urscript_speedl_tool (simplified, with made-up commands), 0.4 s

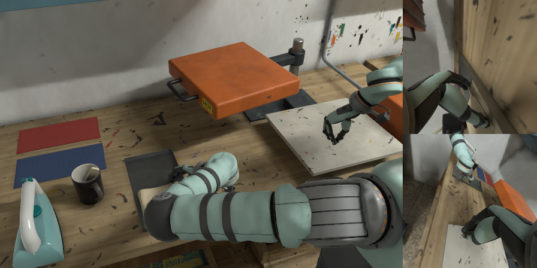R 363 655 813, 10 99 -3, -95 11 28, 0, tips 10 36 103, 18 40 105, 3 43 105. L -82 815 784, -62 76 -19, 34 5 -94, 71, tips 12 4 104, 17 -79 105, 3 -80 105. Camera 832, -1 61 79, 100 1 0

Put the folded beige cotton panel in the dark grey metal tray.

right: speedl(in_tool([0.000, 0.001, 0.000, 0.00, 0.00, 0.00]), a=5)
right: rq_move(255)
right: set_thumb([0.000, 0.000, 0.000])
right: set_index([0.000, 0.000, 0.000])
right: set_middle([0.000, 0.000, 0.000])
left: speedl(in_tool([-0.024, 0.007, -0.031, 0.00, 0.00, 0.04]), a=5)
left: rq_move(90)
left: set_thumb([-0.003, -0.018, 0.000])
left: set_index([0.000, 0.011, 0.000])
left: set_middle([0.000, 0.011, 0.000])
